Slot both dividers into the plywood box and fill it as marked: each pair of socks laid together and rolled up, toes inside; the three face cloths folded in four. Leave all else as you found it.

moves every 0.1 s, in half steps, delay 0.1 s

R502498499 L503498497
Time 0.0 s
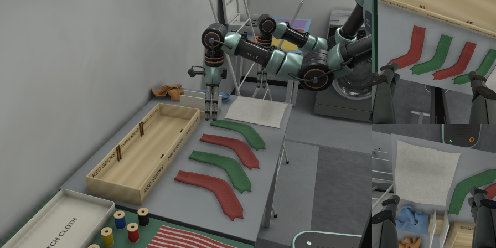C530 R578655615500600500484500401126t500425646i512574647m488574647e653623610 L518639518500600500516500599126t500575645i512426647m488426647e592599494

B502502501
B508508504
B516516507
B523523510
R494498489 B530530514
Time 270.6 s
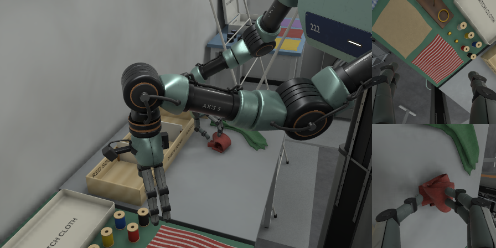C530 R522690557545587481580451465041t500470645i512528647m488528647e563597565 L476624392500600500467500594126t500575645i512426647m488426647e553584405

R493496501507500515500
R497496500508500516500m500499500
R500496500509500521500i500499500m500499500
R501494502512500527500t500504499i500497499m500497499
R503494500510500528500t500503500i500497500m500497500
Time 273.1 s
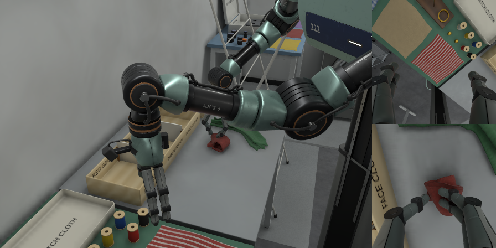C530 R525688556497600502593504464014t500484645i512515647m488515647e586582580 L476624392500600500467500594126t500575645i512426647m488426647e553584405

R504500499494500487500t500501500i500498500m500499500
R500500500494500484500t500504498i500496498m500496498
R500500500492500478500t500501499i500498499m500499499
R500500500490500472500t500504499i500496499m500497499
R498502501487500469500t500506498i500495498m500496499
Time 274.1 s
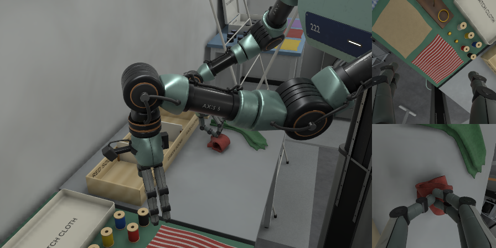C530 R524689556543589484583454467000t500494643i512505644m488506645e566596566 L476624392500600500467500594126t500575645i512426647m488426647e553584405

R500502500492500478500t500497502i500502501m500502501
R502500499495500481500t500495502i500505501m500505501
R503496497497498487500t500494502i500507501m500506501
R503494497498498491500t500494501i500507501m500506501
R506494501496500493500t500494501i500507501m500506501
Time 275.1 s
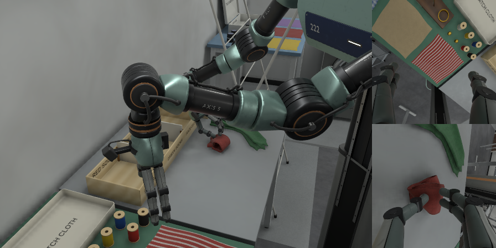C530 R526689556561576477570435472022t500480646i512519647m488519647e556599558 L476624392500600500467500594126t500575645i512426647m488426647e553584405

R509498498505500512500t500495500i500506500m500505500
R510498497506500516500i500503500
R512498495508500519500t500494500i500505500m500506500
R513498494509500524500t500497500m500503500
R512496495509500526500t500495500i500505500m500505500
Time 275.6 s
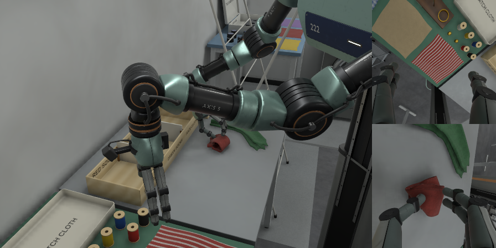C530 R527689555550585482579447469035t500473646i512525647m488526647e567596566 L476624392500600500467500594126t500575645i512426647m488426647e553584405

R512498495509500526500
R513498494509500526500t500495500i500505500m500505500
R513498494509500526500
R512500495510500525500t500495500i500505500m500505500
R513504494510500528500
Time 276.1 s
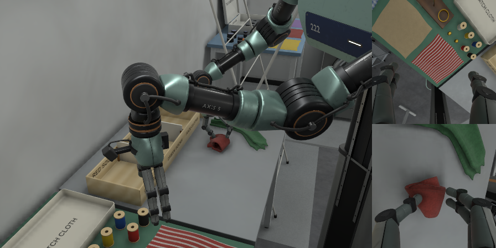C530 R529689554530595489588468466045t500468646i512531647m488531647e577590574 L476624392500600500467500594126t500575645i512426647m488426647e553584405

R512506495511500529500t500495500i500505500m500505500
R513506497511500529500
R512508495510500531500t500497500i500503500
R509508495510500531500
R507508496511500529500m500501500
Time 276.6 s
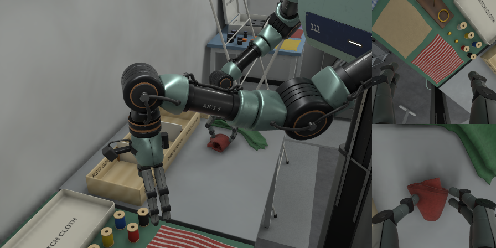C530 R532692553501600500593500464057t500462645i512536647m488536647e591585577 L476624392500600500467500594126t500575645i512426647m488426647e553584405

R506508498510500528500
R504508499510500528500
R504506499510500525500t500501500i500499500m500499500
R502506499509500521500t500504499i500497499m500496499
R502504499507500518500t500508499i500494499m500494499
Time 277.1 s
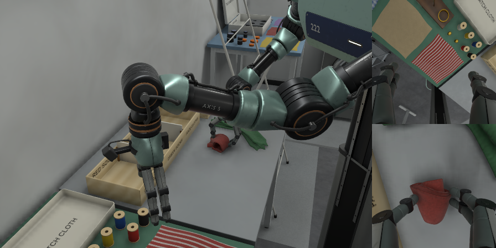C530 R532694553478597509591524465058t500462645i512537647m488537647e600586573 L476624392500600500467500594126t500575645i512426647m488426647e553584405

R502500499506500513500t500509499i500493499m500493499
R500498500505500509500t500509499i500493499m500493499
R500498500502500506500t500507499i500493499m500493499
R501498502501500504500t500506500i500494500m500494500
R500498500501500504500t500505500i500495500m500495500
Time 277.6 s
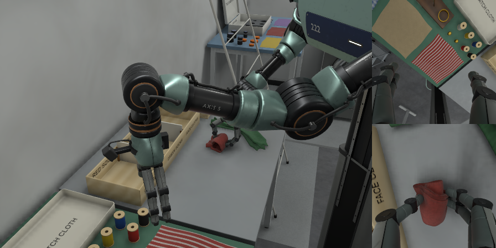C530 R531694554468594513587535467038t500473644i512528645m488528645e605587569 L476624392500600500467500594126t500575645i512426647m488426647e553584405

R500498500501500504500t500504500i500496500m500495500
R500498500t500504499i500496500m500495499
R500498500501500502500t500504499i500496500m500495500
R498496501t500505499i500495500m500495500
R500496500501500502500t500505499
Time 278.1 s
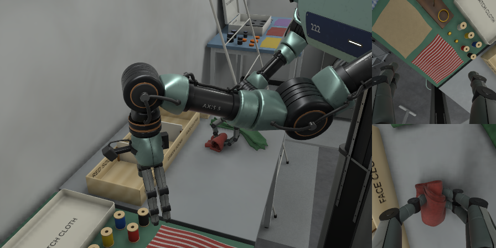C530 R530694554465593514587538467026t500479644i512522645m488521645e606587569 L476624392500600500467500594126t500575645i512426647m488426647e553584405

R500496500t500505499i500496499m500495499
R500496500t500505499i500496499m500495499
R500496500
R500496500i500496500
Rt500504500m500496500
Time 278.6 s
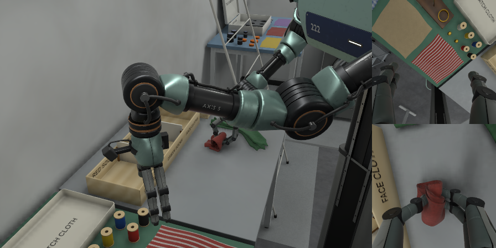C530 R530694554465592515586538467016t500484643i512517645m488517645e605587569 L476624392500600500467500594126t500575645i512426647m488426647e553584405

Ri500497500
R502498499t500504499i500497499m500496499
Rt500505498i500496499m500495498
hold
Rm500495499
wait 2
R502496499t500505499
R502492499
R503486497501502502500
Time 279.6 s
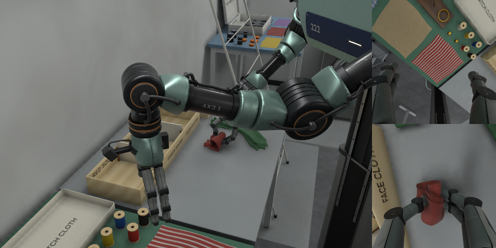C530 R529694554464592515586538467013t500485644i512514645m488515646e605587569 L476624392500600500467500594126t500575645i512426647m488426647e553584405

R502478496t500506498i500496499
R501470494500502500500m500495499
R501466494500504500500
R501464492500506500500i500496499
R497460487499508498500m500494498
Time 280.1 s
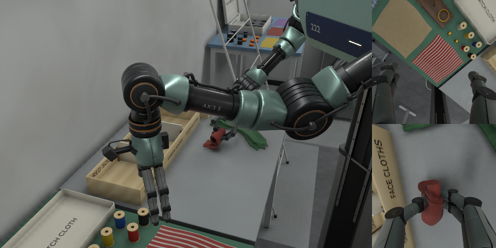C530 R529687553465592516585539465012t500485644i512514645m488515646e604582574 L476624392500600500467500594126t500575645i512426647m488426647e553584405

R493458482499512498500
R488454473497518497500i500496499
R485450466497522497500t500506498
R481450458497524497500
R477454454496526495500
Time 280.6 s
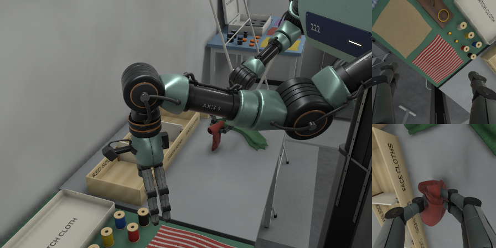C530 R526676548469593519581536453012t500485644i512514645m488515646e601581576 L476624392500600500467500594126t500575645i512426647m488426647e553584405

R475458454496528495500
R473462455497528497500
R470468452497528497500
R469476450495528497500
R461478447493530498500
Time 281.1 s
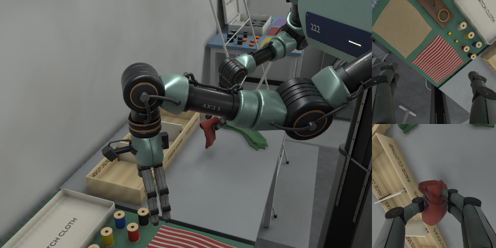C530 R518665534479595522565531431012t500486644i512514646m488515646e596598561 L476624392500600500467500594126t500575645i512426647m488426647e553584405

R455478446496530498500i500496499
R449478441496532498500
R446482441493532498500
R443482441493532498500t500506498
R443484444496532498500
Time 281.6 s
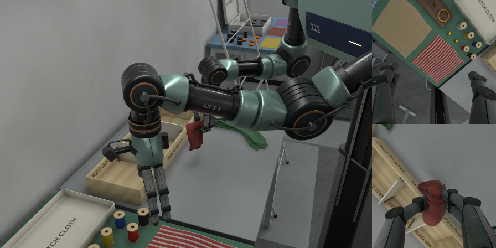C530 R504660519487597522543525413011t500486644i512514646m488515646e582612537 L476624392500600500467500594126t500575645i512426647m488426647e553584405

R444486448496532498500
R443488453497532500500i500495499
R444490461499530498500m500494498
R448494468499528498500
R444496473500530500500
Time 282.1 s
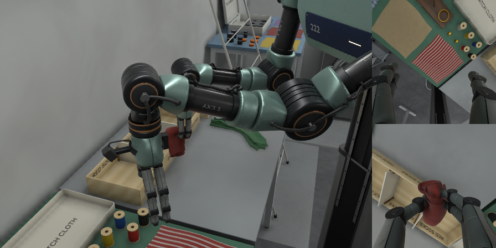C530 R489657506496598522517522404011t500486644i512513646m488515646e563614519 L476624392500600500467500594126t500575645i512426647m488426647e553584406

R444498479500530500500
R442500483501528502500i500496498
R440502487503530500500
R437504490503530500500i500497499
R437504493504526502500t500505498
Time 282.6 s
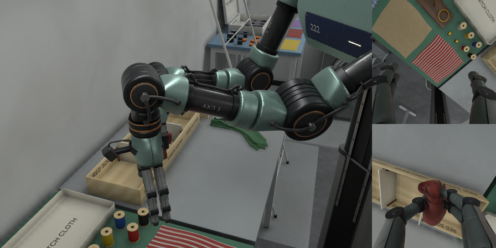C530 R472658501503597524489524404011t500486644i512513646m488515646e544608512 L476624392500600500467500594126t500575645i512426647m488426647e553584406

R442506493504524502500t500506498
R449506495503522503500
R457506499503518503500
R467508501501512502500t500505498
R477516501500508500500m500495499
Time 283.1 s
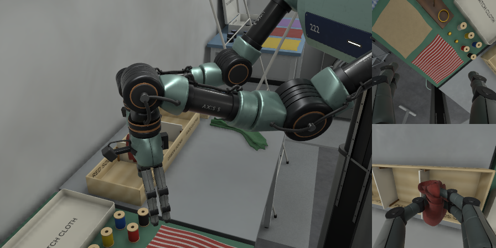C530 R457661500508596526470527409011t500486644i512513646m488515646e529599507 L476624392500600500467500594126t500575645i512426647m488426647e553584406

R483524501500506500500
R487532500500504503500
R489534499500504503500
R492528499t500504499i500497499
R496518501
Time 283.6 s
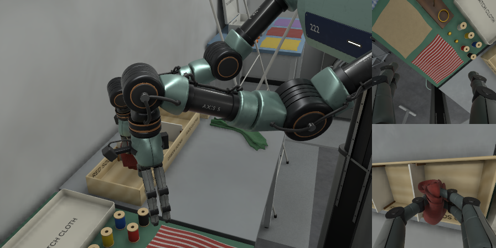C530 R452669500509596525465527410011t500486644i512513646m488515647e522593505 L476624392500600500467500594126t500575645i512426647m488426647e553584406

R501510502i500498499m500496499
R503500500t500504499
Rt500503499
Ri500498500
Rt500502499i500499500m500497499
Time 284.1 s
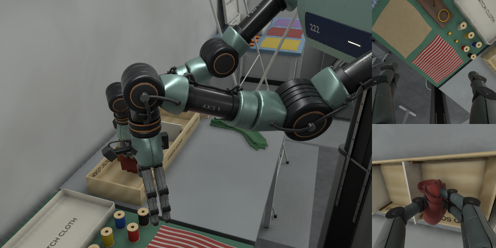C530 R452671500508596525465527410012t500485645i512513646m488515647e521592504 L476624392500600500467500594126t500575645i512426647m488426647e553584406

hold
hold
hold
hold
R504506499
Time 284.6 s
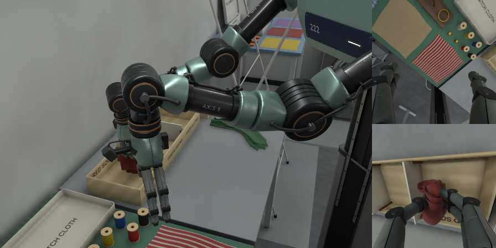C530 R452671500508596525465527410013t500484645i512514646m488515647e521592504 L476624392500600500467500594126t500575645i512426647m488426647e553584406

R503514497
R502522496498500501500
R502526493496500501500
R500524490493500504500
R498518488491500505500
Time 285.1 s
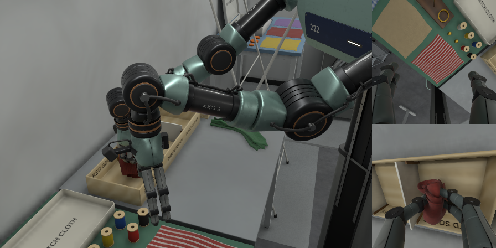C530 R451677499508597523465525410013t500484645i512514646m488515647e518587503 L476624392500600500467500594126t500575645i512426647m488426647e553584406

R500514487487500506500
R500514484482500507500
R500514484478500508500
R497512484476500509500
R497510484475500510500t500503499i500498499
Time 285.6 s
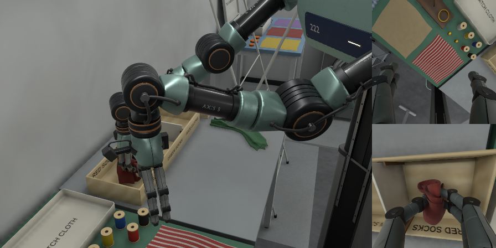C530 R450682495503599510464511407013t500485645i512514646m488515647e518589505 L476624392500600500467500594126t500575645i512426647m488426647e553584406

R497510484475500510500
R499510486473500512500
R497508484471500511500m500496499
R499508483469498513500t500504499
R499506486469498513500
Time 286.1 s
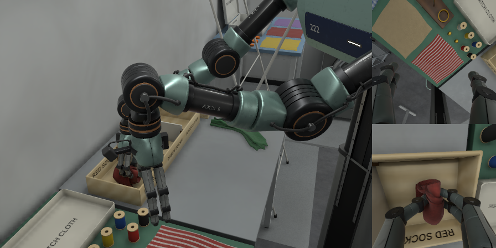C530 R447686489492598483465481408013t500485645i512514646m488515647e524595512 L476624392500600500467500594126t500575645i512426647m488426647e553584406

R500506487469500513500
R498504488469500513500t500502499
R500504490471500511500m500497499
R500502490471500511500t500501500i500499500
R501500492476500509500
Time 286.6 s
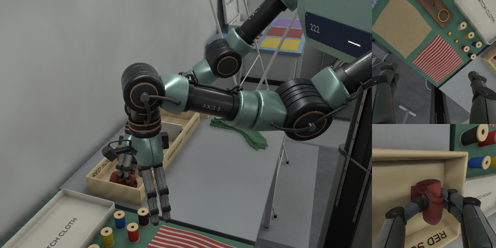C530 R446688486482588456469453418013t500485645i512514646m488515647e525596518 L476624392500600500467500594126t500575645i512426647m488426647e553584406

R501498494484500506500t500503499i500498499
R503496495493500504500t500503499
R504494499497500503500t500502499i500498499
R507496499
hold
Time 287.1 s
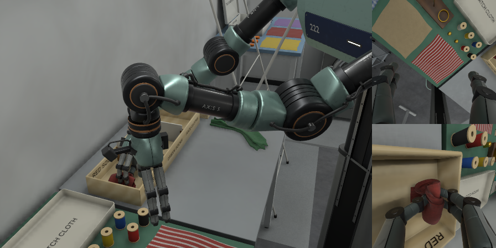C530 R445689485479582447471443423013t500485645i512514646m488515647e524595519 L476624392500600500467500594126t500575645i512426647m488426647e553584406

Rt500503500
Rt500504499i500497499m500496498
R503496497
R503496495t500503499i500498500m500496499
R502496493t500502499m500497499
R502498493t500501500
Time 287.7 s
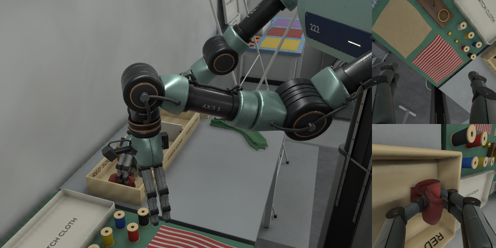C530 R445689484479582447471443423012t500485645i512514646m488515647e524595518 L476624392500600500467500594126t500575645i512426647m488426647e553584406

R503498495502500499500i500499499m500497499
Rt500501500i500500499m500499499
R506496501504500499500t500496500i500504500m500503500
R507496505507500499500t500498500i500501500m500500499
R508496506507500499500t500492500i500507500m500506500
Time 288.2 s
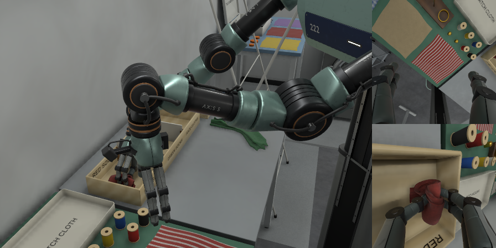C530 R445689483479583449470445422016t500484646i512516647m488517647e521593516 L476624392500600500467500594126t500575645i512426647m488426647e553584406

R508496506507500496500t500496500i500502500m500503500
R508494506507500496500t500491500i500507500m500509500
R508494506507500496500t500498500i500501500m500501500
R508496509509500498500t500496500i500506500m500505500
R506496508509500498500t500501500i500502500m500501500
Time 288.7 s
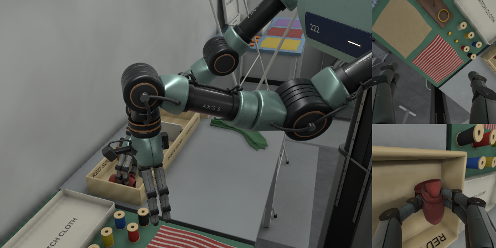C530 R446689486482588455469452418031t500474646i512522647m488523647e524596517 L476624392500600500467500594126t500575645i512426647m488426647e553584406

R508496506506500498500t500497500i500505500m500504500
R506494508506502498500t500500499i500501500m500500499
R509496511509502498500t500497500i500504500m500503500
R509494508509500498500
R507492505510498497500
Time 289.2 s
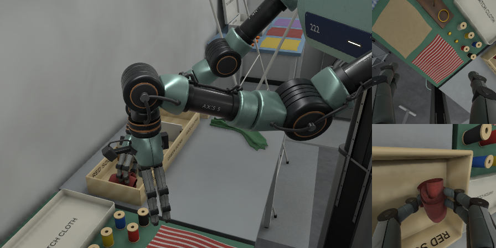C530 R447689488483591461467458415036t500473645i512526647m488526646e526597518 L476624392500600500467500594126t500575645i512426647m488426647e553584406

R505488503513500494500i500501500
R504484502513500494500t500499500m500501500
R506482501513500494500
R504480499512500495500
R504480499510500497500
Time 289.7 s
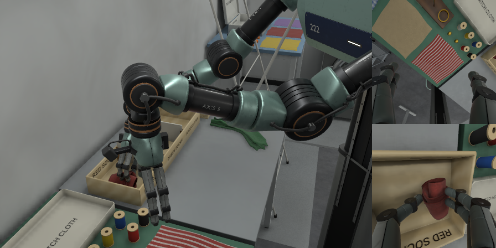C530 R447686490488595472466470411041t500471646i512528647m488529647e527598516 L476624392500600500467500594126t500575645i512426647m488426647e553584406

R504480499509500498500
R503480500507500496500
R503482500506500498500
R502486499504500499500
R503492497
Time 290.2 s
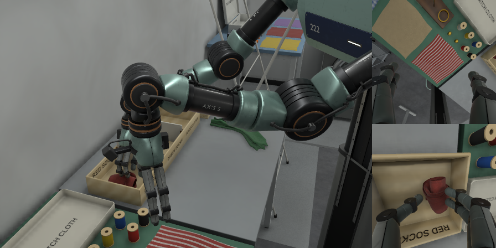C530 R448682490491597479465477409041t500470646i512528647m488529647e527598515 L476624392500600500467500594126t500575645i512426647m488426647e553584406

R503494497
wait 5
R503496500
hold
hold
hold
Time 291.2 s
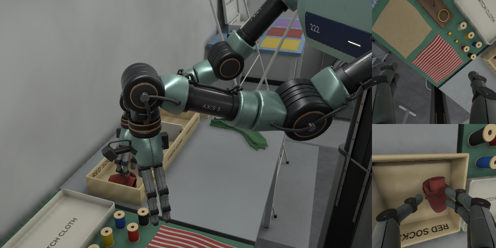C530 R447682490491598480465478409041t500470646i512528647m488529647e527598515 L476624392500600500467500594126t500575645i512426647m488426647e553584406

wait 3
R508468501504500499500
R513436503509498498500t500499500i500501500m500501500
R517420504512496495500
R524422506512494495500
R534444506510492497500
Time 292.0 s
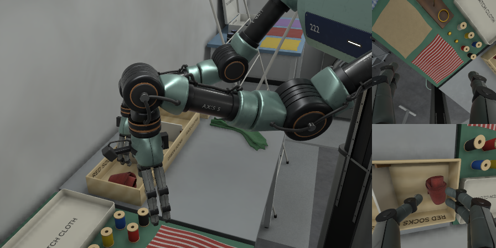C530 R451667491494599487467485407043t500470646i512529647m488529647e532602516 L476624392500600500467500594126t500575645i512426647m488426647e553584406

R545466510509490495500
R559480511507488496500
R571482514506486498500i500501500
R587486514506484498500
R596486516506482498500
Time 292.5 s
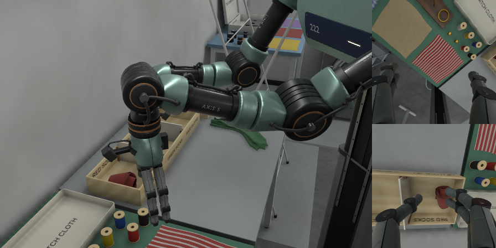C530 R467661494497600493479493403043t500470646i512530647m488530647e546609522 L476624392500600500467500594126t500575645i512426647m488426647e553584406

R599490516506482498500
R596492516504484499500
R595496515503484497500
R588496515503486497500
R584500516505488496500
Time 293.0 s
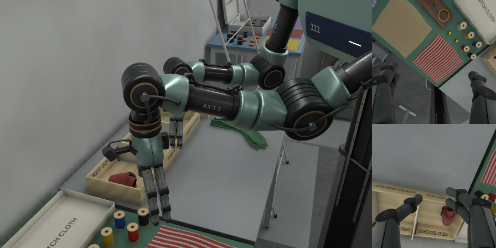C530 R493659499498600497494497400043t500470646i512530647m488530647e567613530 L476624392500600500467500594126t500575645i512426647m488426647e553584405

R581504516504488499500
R585510515504488499500
R588514515504490499500
R591518518504490499500
R593522519504488499500
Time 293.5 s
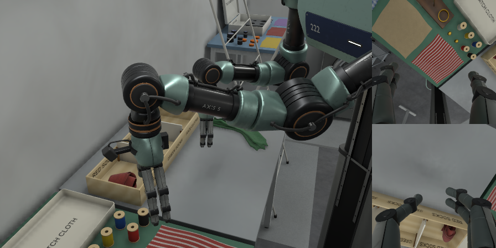C530 R516662504499600501504501400043t500470646i512530647m488530647e589612535 L476624392500600500467500594126t500575645i512426647m488426647e553584405

R593526519504488499500
R593526519504490502500
R591528518504490502500
R588528518504490499500
R582528518504492499500
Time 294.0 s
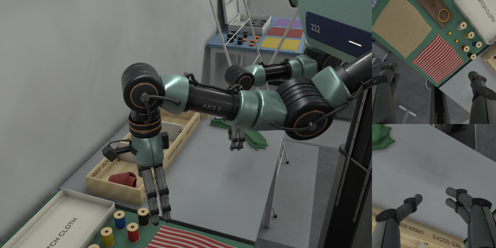C530 R540670509499600505514505401043t500470646i512530647m488530647e614603536 L477624392500600500467500594126t500575645i512426647m488426647e553584405

R577528514504492502500
R568526514504492502500
R561522511503494500500
R553520511503494500500
R542516510
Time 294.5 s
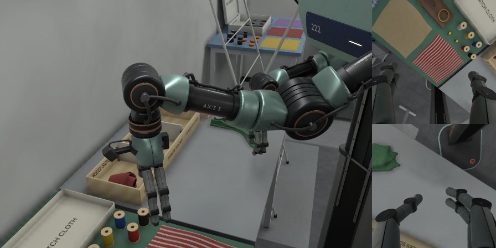C530 R557676512498600507520508402043t500470646i512530647m488530647e628594533 L477624392500600500467500594126t500575645i512426647m488426647e553584405

R531510506500498500500
R519506505500498500500
hold
R506500501
hold
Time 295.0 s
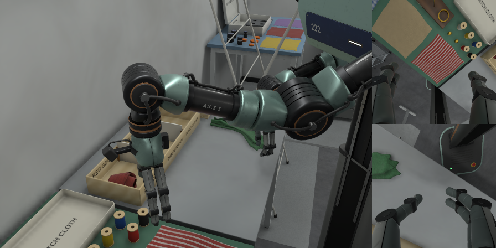C530 R562679514498600508522508403043t500470646i512530647m488530647e633590532 L476624392500600500467500594126t500575645i512426647m488426647e553584405

hold
hold
hold
R500500500
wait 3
B498497501
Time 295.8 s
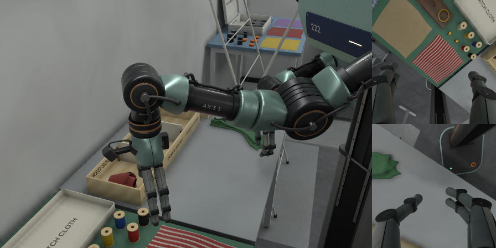C530 R562679514498600508522508403043t500470646i512530647m488530647e633590532 L476624392500600500467500594126t500575645i512426647m488426647e553584405

B492488502
B483475505
B475464507
B470457508
B468455508
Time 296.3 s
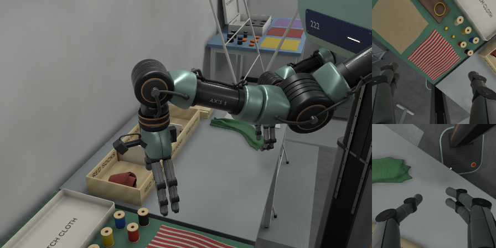C530 R566679529498600508524509403043t500470646i512530647m488530647e637589550 L483624405500600500465500594126t500575645i512426647m488426647e559584422

R501500504 B469457508
B474464507
B482475505
B491487502
hold
